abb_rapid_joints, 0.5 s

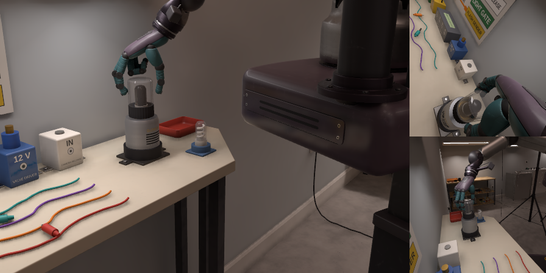R joints 38 70 68 94 -57 33 -21, 577 142 166, -1 -1 -100, 49 87 -1, 64, tips 15 7 124, 24 86 125, 6 86 125, -10 41 65, -21 39 60. Torso joints 772. Camera -376 526 386, 82 -48 -31, -50 -86 0
MoveAbsJ [38.4,70.3,68.2,94.4,-57.0,33.0,-21.2], vmax, fine, tool0;
g_MoveTo 64.0;
Set_thumb [14.9,7.2,124.0];
Set_index [24.1,86.2,125.1];
Set_middle [6.2,86.4,125.1];
Set_ring [-9.6,41.0,65.1];
Set_little [-21.3,39.1,59.7];
Set_torso [772.4];

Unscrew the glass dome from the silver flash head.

MoveAbsJ [18.1,46.2,35.7,103.6,-67.9,7.1,34.1], vmax, fine, tool0;
g_MoveTo 63.7;
Set_thumb [14.9,7.5,123.9];
Set_index [24.1,86.0,125.1];
Set_middle [6.1,86.2,125.0];
Set_ring [-9.5,40.0,66.0];
Set_little [-21.0,39.2,59.2];
